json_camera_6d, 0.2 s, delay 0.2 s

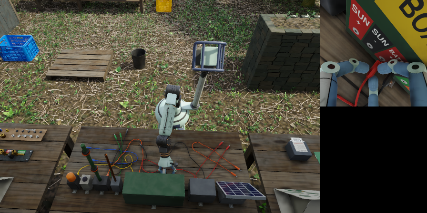R 44 464 1363, 8 98 15, -97 12 -23, 19, tips 0 -18 132, 14 9 132, -16 8 132. Base. Camera 1359, 0 -67 -74
{"arm": {"position": [0.044, 0.464, 1.363], "rotation": [0.248, 0.129, -0.960, -0.965, 0.118, -0.233], "gripper": 0.019, "thumb": [0.000, -0.018, 0.132], "index": [0.014, 0.009, 0.132], "middle": [-0.016, 0.008, 0.132]}, "base": [0.000, 0.000, 0.000]}

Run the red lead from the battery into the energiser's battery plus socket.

{"arm": {"position": [0.046, 0.457, 1.371], "rotation": [0.281, -0.034, -0.959, -0.956, 0.079, -0.283], "gripper": 0.024, "thumb": [0.000, -0.017, 0.132], "index": [0.019, 0.011, 0.134], "middle": [-0.017, 0.009, 0.133]}, "base": [0.000, 0.000, 0.000]}
